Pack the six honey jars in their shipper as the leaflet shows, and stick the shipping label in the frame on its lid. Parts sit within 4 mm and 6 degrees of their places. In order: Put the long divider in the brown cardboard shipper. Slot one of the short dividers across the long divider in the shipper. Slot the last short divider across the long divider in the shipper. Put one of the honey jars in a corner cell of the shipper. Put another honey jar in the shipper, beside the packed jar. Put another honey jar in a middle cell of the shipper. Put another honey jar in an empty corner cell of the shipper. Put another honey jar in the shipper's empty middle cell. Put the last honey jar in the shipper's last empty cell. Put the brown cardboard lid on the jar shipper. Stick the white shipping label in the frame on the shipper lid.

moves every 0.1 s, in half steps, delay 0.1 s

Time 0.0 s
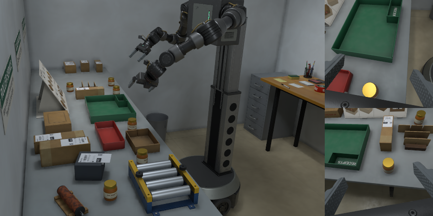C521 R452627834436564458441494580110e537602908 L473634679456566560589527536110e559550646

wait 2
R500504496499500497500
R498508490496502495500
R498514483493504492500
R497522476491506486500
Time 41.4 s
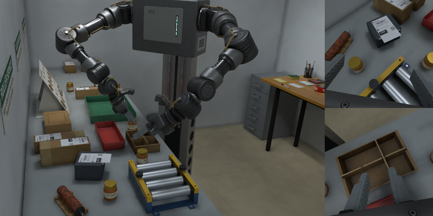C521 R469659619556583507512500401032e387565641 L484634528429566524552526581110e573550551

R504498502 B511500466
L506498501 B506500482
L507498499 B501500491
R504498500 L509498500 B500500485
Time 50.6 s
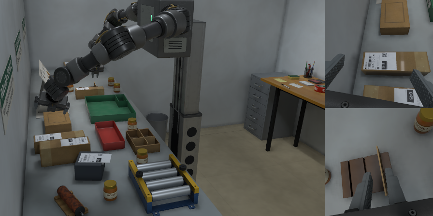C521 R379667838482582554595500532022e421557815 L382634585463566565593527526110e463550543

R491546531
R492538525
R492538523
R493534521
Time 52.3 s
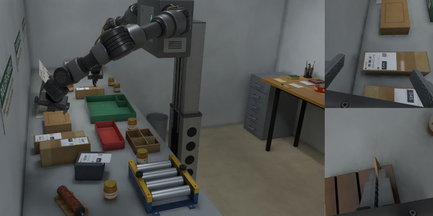C521 R376679848481582554595500532002e419566811 L382634585463566565593527526110e463550543

R501422498
R498404495500498500500
R496400487500494500500
R487420464500484500500
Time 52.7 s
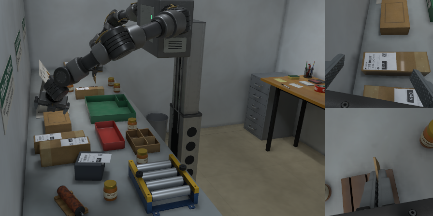C521 R376660846480582554594500534002e425552819 L382634585463566565593527526110e463550543

R477448441500474500500
R469472421500466500500
R470486415501460498500
R471492413500460500500
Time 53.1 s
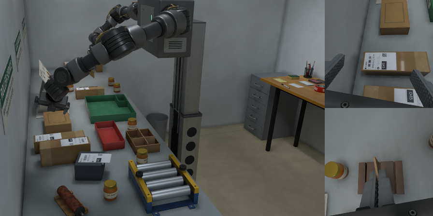C521 R371653834471582549586500551002e428547821 L382634585463566565593527526110e463550543

R475494413500460500500
R479494415500460500500
R483494417500460500500
R487494421499460502500
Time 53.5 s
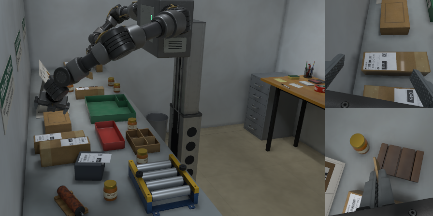C521 R366651814457582538565499576002e427547821 L382634585463566565593527526110e463550543

R491494423499460502500
R496494426500460500500
R499494423500460500500
R501494424500460500500
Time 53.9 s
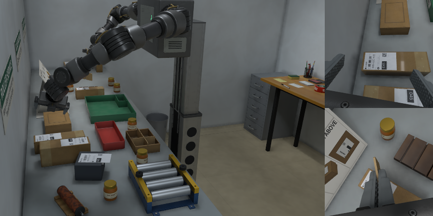C521 R364650800448582526544499590002e428547821 L382634585463566565593527526110e463550543

R505494426498460499500e498496499
R508496428498460499500
R509496430499460502500
R516498430500460500500
